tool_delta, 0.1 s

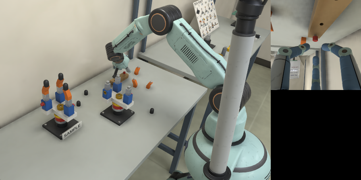R 17 737 1288, 25 70 66, -70 -35 63, 34, tips 0 -26 147, 21 13 147, -22 13 146. Base. Camera 1609, 6 57 82, 99 -11 0

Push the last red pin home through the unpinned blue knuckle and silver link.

R501498502500500500500i500500500 B500500500
